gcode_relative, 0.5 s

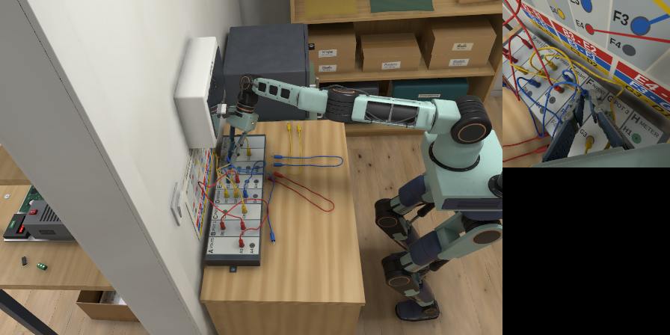R 763 -97 852, 33 46 -83, 82 -58 0, 13. Base. Camera 506 942 2005, 12 -65 -75, -99 -7 -10

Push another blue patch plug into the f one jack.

G91 G1 X-0.2 Y-1.3 Z-18.9 A0.0 B0.0 C0.0 S0.0
